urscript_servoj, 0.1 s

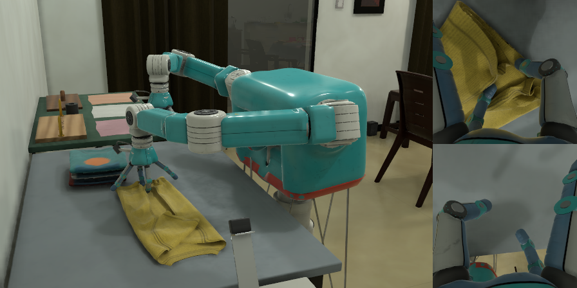R joints 72 88 -48 132 -74 94 33, 343 -313 124, 0 0 -100, -86 -52 0, 48, tips 0 -31 123, 90 0 114, 0 31 123, -97 0 108. L joints 97 7 -76 64 -91 86 -11, 459 -90 14, 0 0 -100, 5 -100 0, 38, tips 0 26 123, 93 0 111, 0 -25 123, -96 0 108. Torso joints 305. Base. Camera 713 1120 539, -35 -88 -31, -93 37 0
servoj([1.2591, 1.5296, -0.8384, 2.3078, -1.2878, 1.6481, 0.5703]) # right
rq_move(157) # right
set_thumb([0.000, -0.031, 0.123]) # right
set_index([0.090, 0.000, 0.114]) # right
set_middle([0.000, 0.031, 0.123]) # right
set_ring([-0.097, 0.000, 0.108]) # right
servoj([1.6892, 0.1146, -1.3288, 1.1144, -1.5801, 1.5079, -0.1958]) # left
rq_move(179) # left
set_thumb([0.000, 0.026, 0.123]) # left
set_index([0.093, 0.000, 0.111]) # left
set_middle([0.000, -0.025, 0.123]) # left
set_ring([-0.096, 0.000, 0.108]) # left
set_torso([0.305])
set_base([0.000, 0.000, 0.0000])

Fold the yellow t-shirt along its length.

servoj([1.2590, 1.5292, -0.8385, 2.3066, -1.2879, 1.6484, 0.5696]) # right
rq_move(156) # right
set_index([0.094, 0.000, 0.110]) # right
set_ring([-0.097, 0.000, 0.109]) # right
servoj([1.6842, 0.1124, -1.3333, 1.1123, -1.5837, 1.5030, -0.1965]) # left
rq_move(175) # left
set_index([0.096, 0.000, 0.107]) # left
set_middle([0.000, -0.026, 0.123]) # left
